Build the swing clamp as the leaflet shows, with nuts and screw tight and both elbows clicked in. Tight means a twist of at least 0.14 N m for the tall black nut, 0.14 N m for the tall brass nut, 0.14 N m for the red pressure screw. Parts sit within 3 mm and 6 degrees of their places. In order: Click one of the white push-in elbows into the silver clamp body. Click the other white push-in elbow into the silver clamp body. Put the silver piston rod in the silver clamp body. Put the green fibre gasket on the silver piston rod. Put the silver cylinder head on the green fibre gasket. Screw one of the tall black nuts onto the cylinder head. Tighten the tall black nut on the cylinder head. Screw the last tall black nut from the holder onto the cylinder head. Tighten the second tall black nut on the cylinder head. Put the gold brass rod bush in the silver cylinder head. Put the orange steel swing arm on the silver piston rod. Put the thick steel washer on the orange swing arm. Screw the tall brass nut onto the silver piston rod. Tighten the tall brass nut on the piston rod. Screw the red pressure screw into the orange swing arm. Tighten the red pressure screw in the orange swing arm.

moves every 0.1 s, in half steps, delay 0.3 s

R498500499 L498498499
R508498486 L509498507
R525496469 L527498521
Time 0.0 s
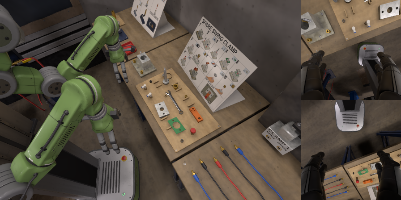C556 R444648312500600500493500600126t518426647i518574647m482574647r482426647e393611260 L441664403500600500507500400126t518574647i518426647m482426647r482574647e384623356

R544494448 L546498536e542490533
R560492427e510498497 L555500543e552490541
R569492415e517502501 L550500540e547490537
R574492413 L536500528
R572490412 L522496517
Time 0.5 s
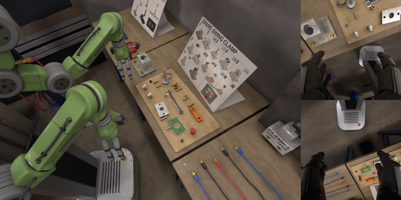C556 R451647304500600500493500600126t518426647i518574647m482574647r482426647e393610260 L447663409500600500507500400126t518574647i518426647m482426647r482574647e389622361

R570490410 L508498509
R570490410e544494499 L503496502
R572490412e554494496
R575490411
R575490411 L498498499
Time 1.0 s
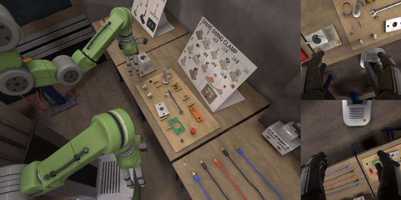C556 R470645282499600501493499600126t518426647i518574647m482574647r482426647e399609260 L455664415500600500507500400126t518574647i518426647m482426647r482574647e397620367

R573490410
R572490412
R571488413
R572488412
R570490417
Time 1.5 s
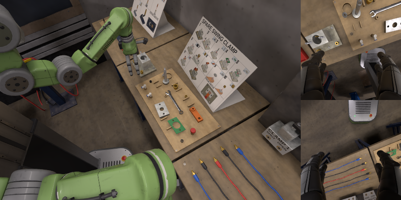C556 R489643260499600501493499600126t518426647i518574647m482574647r482426647e415606257 L455664415500600500507500400126t518574647i518426647m482426647r482574647e397620367

R564490425e562480470
R548492441e547482476
R532494459e532486482
R519496476
R510494487
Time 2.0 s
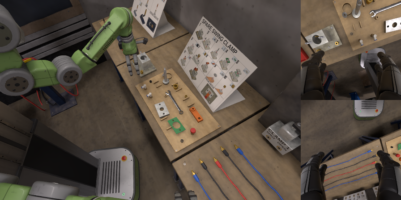C556 R507641239499600501493499600126t518426647i518574647m482574647r482426647e432601250 L455663414500600500507500400126t518574647i518426647m482426647r482574647e397620367

hold
hold
hold
R498500499
hold
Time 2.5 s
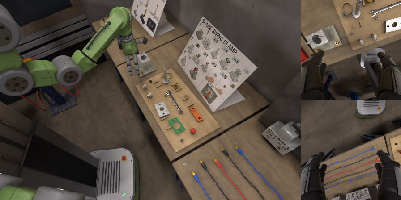C556 R511640234500600500493500600126t518426647i518574647m482574647r482426647e437598247 L455663415500600500507500400126t518574647i518426647m482426647r482574647e397620367

hold
L496498499
hold
hold
hold
B502498505
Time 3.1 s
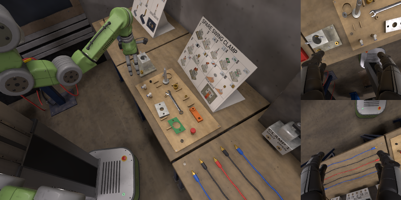C556 R511641234500600500493500600126t518426647i518574647m482574647r482426647e437598247 L455663414500600500507500400126t518574647i518426647m482426647r482574647e397620367

B507492517
B514485533
B521478549
B527473561
B531469570
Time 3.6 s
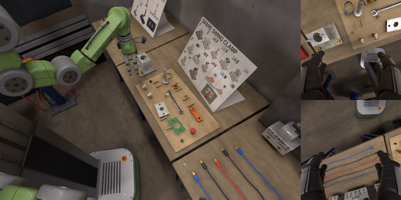C556 R514640237500600500490500599126t518426647i518574647m482574647r482426647e439598247 L453663416500600500510500401126t518574647i518426647m482426647r482574647e397620367

B532467573
B531468572
B528471566
B524476556
B518482542
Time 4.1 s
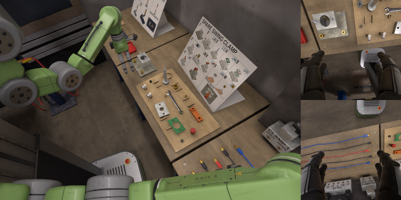C556 R543641260500600500467500594126t518426647i518574647m482574647r482426647e465598253 L442663419500600500533500405126t518574647i518426647m482426647r482574647e398620360

B511489525
hold
hold
hold
hold
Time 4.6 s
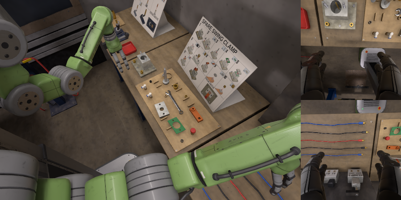C556 R558641279500600500453500588126t518426647i518574647m482574647r482426647e484598261 L434663421500600500547500412126t518574647i518426647m482426647r482574647e399620355

hold
hold
hold
hold
hold
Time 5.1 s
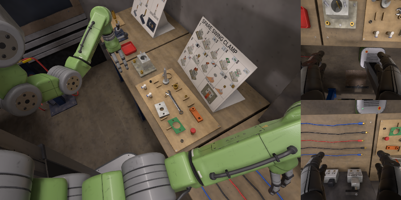C556 R557640279500600500453500588126t518426647i518574647m482574647r482426647e485598261 L433663421500600500547500412126t518574647i518426647m482426647r482574647e399620355

hold
hold
L501500498
L508502496500502497500
L516506492499504494500
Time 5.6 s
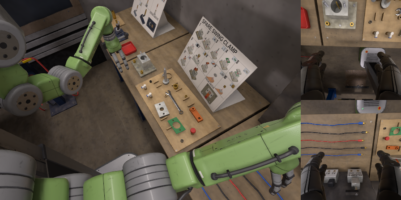C556 R557640279500600500453500588126t518426647i518574647m482574647r482426647e485598261 L433663421500600500547500412126t518574647i518426647m482426647r482574647e399620355

L525508487499506492500
L535512482500510487500
L546514477498512483500
L554516474498514480500e499508489
L565518469500516477500e498506486
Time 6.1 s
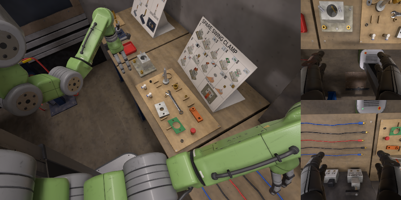C556 R557641279500600500453500588126t518426647i518574647m482574647r482426647e485598261 L438665420504600499544498410126t518574647i518426647m482426647r482574647e400621354

L572520463500518474500e496508482
L579518458501520470500e496510482
L584516454502520466500
L588514450503520464500
L592510445505522461500
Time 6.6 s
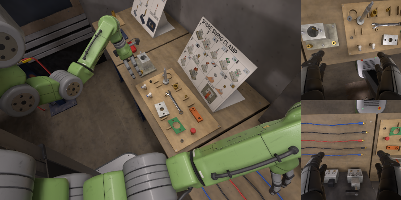C556 R557641279500600500453500588126t518426647i518574647m482574647r482426647e485598261 L455670412522597497530490405126t518574647i518426647m482426647r482574647e399623351

L591506442506522459500e487516475
L591504439509522456500e485512473
L588500437512520456500
L583494436513518454500
L578488436516516454500
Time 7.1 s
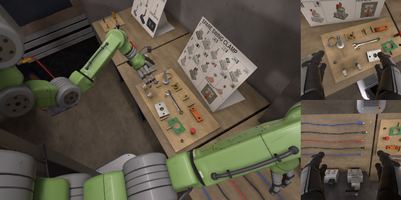C556 R557641279500600500453500588126t518426647i518574647m482574647r482426647e485598261 L479672399550586494508488401126t518574647i518426647m482426647r482574647e397627345

L569484437520512452500
L560480440521508453500e467512471
L548478446523504454500e464508474
L541470461526498454500e466506478
L538452487524490453500e476506486
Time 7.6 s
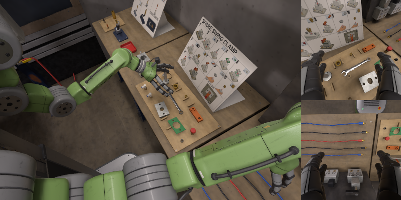C556 R557641279500600500453500588126t518426647i518574647m482574647r482426647e485598261 L500670383578562495492503400126t518574647i518426647m482426647r482574647e392631338

L538426522518478451500e490502497
L530414552514466450500e500502503
L517416572511458453500e506502505
L500428581509452459500e508504506
L482440588507448465500
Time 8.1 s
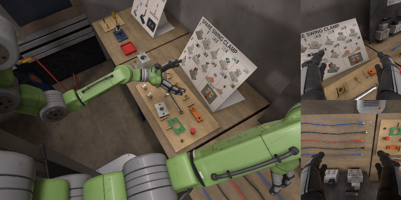C556 R557641279500600500453500588126t518426647i518574647m482574647r482426647e485598261 L512657381595527513506524403126t518574647i518426647m482426647r482574647e385632334

L465458587504444472500e508506506
L452474587500440480500e511502506
L437498583496438489500e511500506
L428516576492438497500e511502506
L421532565488438503500e511502506
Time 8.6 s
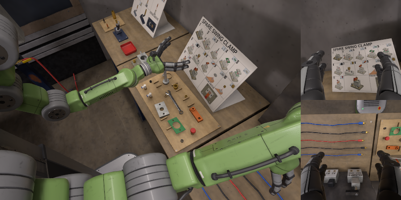C556 R557641279500600500453500588126t518426647i518574647m482574647r482426647e485598261 L509641403584497553553521418126t518574647i518426647m482426647r482574647e387633335

L415548553481440508500
L411560542476442511500
L414564539469442511500
L422558548456438504500
L434550555444434494500
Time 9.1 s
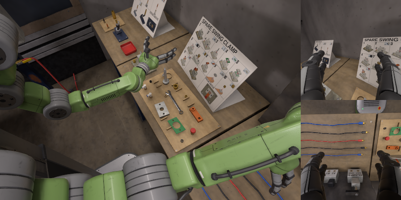C556 R557641279500600500453500588126t518426647i518574647m482574647r482426647e485598261 L489648421547505588587516453126t518574647i518426647m482426647r482574647e389633336

L449544549437434486500
L462538529434440484500
L474530507434448484500
L486520489435456482500
L497510475438462482500
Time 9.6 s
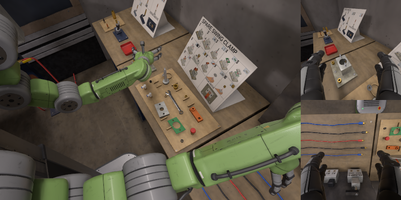C556 R557641279500600500453500588126t518426647i518574647m482574647r482426647e485598261 L471664432499545589600503499126t518574647i518426647m482426647r482574647e400630341

L506498467440468483500
L514488463442474483500
L519478459448480482500
L522472459452484483500
L522468462457488484500
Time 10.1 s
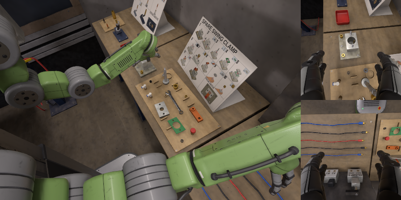C556 R557641279500600500453500588126t518426647i518574647m482574647r482426647e484598261 L469668425485588546594498535126t518574647i518426647m482426647r482574647e415620354

L520464465462490483500
L518464468468492485500
L515468474473494489500
L512474481481496492500
L508480486487496495500
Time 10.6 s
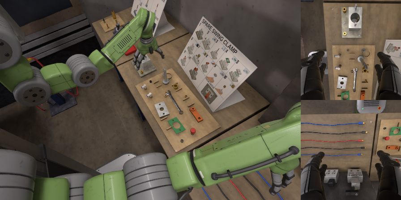C556 R557641279500600500453500588126t518426647i518574647m482574647r482426647e484598261 L475662415494599514589499545126t518574647i518426647m482426647r482574647e419614359

L505488491491498495500
hold
hold
hold
hold
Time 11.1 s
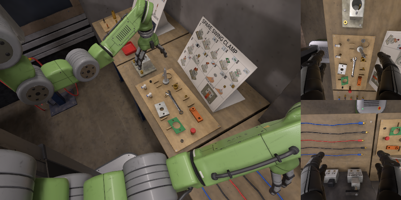C556 R557641279500600500453500588126t518426647i518574647m482574647r482426647e484598261 L478657411500600500588500547126t518574647i518426647m482426647r482574647e420610362

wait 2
R498496499e504502501 L497496498e503504502
Re506506502 Le505508504
Re506508502 Le505510504
Re506506502 L497498500e506508505
Re506502502 Le505506504
hold
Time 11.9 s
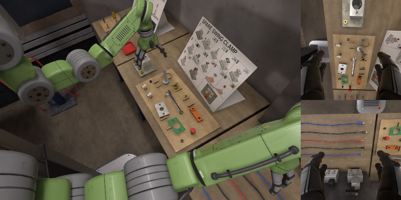C556 R557640279500600500453500588126t518426647i518574647m482574647r482426647e485599261 L478657411500600500588500547126t518574647i518426647m482426647r482574647e420611362

hold
Re504500501 Le503500502
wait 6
L498498499
hold
hold
hold
hold
hold
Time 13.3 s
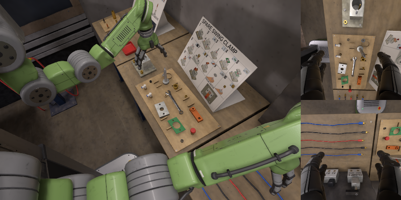C556 R557640279500600500453500588126t518426647i518574647m482574647r482426647e485600261 L478657411500600500588500547126t518574647i518426647m482426647r482574647e420612362

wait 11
L487522490t500496500i500505500m500505500r500495500
L474550477500502500500t500490500i500510500m500510500r500490500
L460582464t500488500i500512500m500512500r500488500
L452600457500502500500t500490500i500511500m500511500r500489500
L451604456500502500500t500493500i500511500m500511500r500489500
L457592461501502498500t500495500i500511500m500511500r500489500
L467570471501502498500t500495500i500511500m500511500r500489500
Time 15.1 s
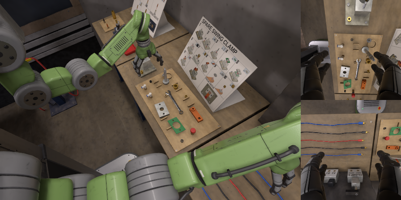C556 R557640279500600500453500588126t518426647i518574647m482574647r482426647e485600261 L473669406500600500589500546109t518563647i518438647m482438647r482563647e416618358

L476548479500502500500t500494500i500511500m500511500r500489500
L486526489t500492500i500511500m500511500r500489500
L492514494t500492500i500511500m500511500r500489500
Lt500491500i500512500m500512500r500488500
Lt500491500i500512500m500512500r500488500
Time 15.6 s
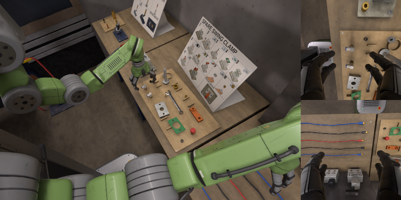C556 R557640279500600500453500588126t518426647i518574647m482574647r482426647e485600261 L464688398500600500589500545083t518553647i518454647m482454647r482546647e405629349

Lt500491500i500511500m500511500r500489500
Lt500490500i500506500m500506500r500494500
Lt500488500i500504500m500504500r500496500
Lt500497499i500505499m500505499r500495499
Lt500491498i500516496m500516496r500484496
